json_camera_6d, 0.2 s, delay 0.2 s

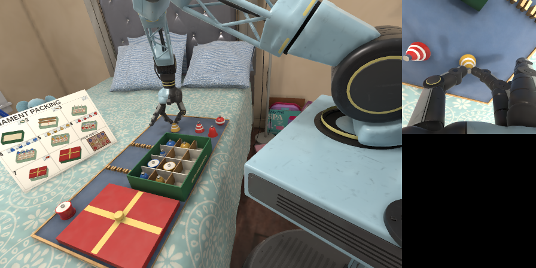R -139 -72 1064, 4 84 54, -100 4 2, 6, tips 0 -15 175, 30 108 171, 0 14 178, -30 108 170. Base. Camera 570, -12 -84 -54
{"arm": {"position": [-0.139, -0.072, 1.064], "rotation": [0.003, 0.539, -0.842, -0.999, 0.039, 0.022], "gripper": 0.006, "thumb": [0.000, -0.015, 0.175], "index": [0.030, 0.108, 0.171], "middle": [0.000, 0.014, 0.178], "ring": [-0.030, 0.108, 0.170]}, "base": [0.000, 0.000, 0.000]}

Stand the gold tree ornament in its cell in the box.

{"arm": {"position": [-0.140, -0.075, 1.063], "rotation": [0.001, 0.539, -0.842, -0.999, 0.038, 0.023], "gripper": 0.000, "thumb": [0.000, -0.006, 0.172], "index": [0.030, 0.109, 0.170], "middle": [0.000, 0.001, 0.172], "ring": [-0.030, 0.102, 0.174]}, "base": [0.000, 0.000, 0.000]}
